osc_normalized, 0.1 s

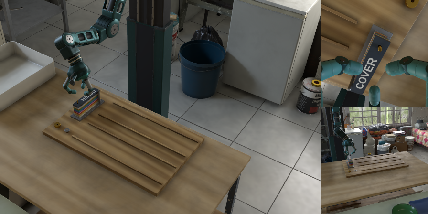R 510 5 139, 0 0 -100, -18 -98 0, 40, tips 0 -29 137, 24 14 137, -25 14 137. Base. Camera 1698 1014 1326, -69 -35 -64, -48 88 3

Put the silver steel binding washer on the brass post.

[0.102, 0.015, 0.016, 0.000, 0.000, -0.110, 0.51, 0.000, -0.007, 0.002, -0.019, -0.007, -0.006, 0.018, -0.010, -0.006, 0.000, 0.000, 0.000]
